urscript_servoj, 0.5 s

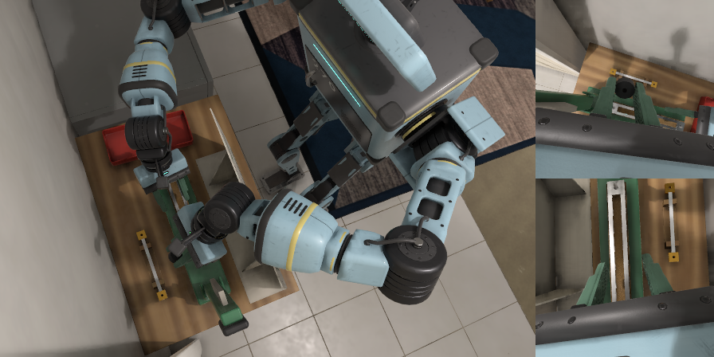R joints 91 25 -78 85 -91 64 -33, 543 -13 143, 5 53 -85, 100 -5 3, 48. L joints 139 26 -120 96 -97 57 67, 608 128 291, 54 -3 -84, -10 -99 -2, 25. Torso joints 464. Base. Camera 637 288 1264, -27 -19 -94, -83 55 12
servoj([1.5934, 0.4418, -1.3583, 1.4859, -1.5891, 1.1218, -0.5809]) # right
rq_move(143) # right
servoj([2.4200, 0.4606, -2.0913, 1.6839, -1.6884, 1.0027, 1.1674]) # left
rq_move(196) # left
set_torso([0.464])
set_base([0.000, 0.000, 0.0000])

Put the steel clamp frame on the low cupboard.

servoj([1.4938, 0.3999, -1.3041, 1.5196, -1.6496, 0.8986, -0.4098]) # right
servoj([2.4200, 0.4595, -2.0911, 1.6836, -1.6883, 1.0031, 1.1680]) # left
rq_move(255) # left
